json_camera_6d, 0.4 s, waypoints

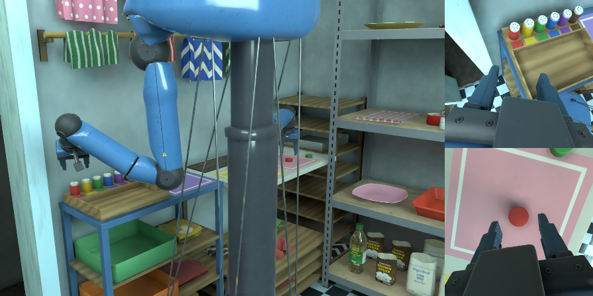R 336 19 2131, 12 83 54, 95 7 -31, 58. L -489 53 1406, -20 52 83, 95 -9 28, 60. Base. Camera 1323, -1 -97 -24
{"right": {"position": [0.336, 0.019, 2.131], "rotation": [0.290, -0.550, 0.783, 0.950, 0.066, -0.305], "gripper": 0.058}, "left": {"position": [-0.489, 0.053, 1.406], "rotation": [-0.220, -0.848, 0.482, 0.955, -0.087, 0.284], "gripper": 0.060}, "base": [0.000, 0.000, 0.000]}

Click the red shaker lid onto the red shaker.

{"right": {"position": [0.339, 0.046, 2.151], "rotation": [0.289, -0.552, 0.782, 0.950, 0.065, -0.305], "gripper": 0.058}, "left": {"position": [-0.490, 0.053, 1.406], "rotation": [-0.220, -0.848, 0.482, 0.955, -0.087, 0.284], "gripper": 0.060}, "base": [0.000, 0.000, 0.000]}
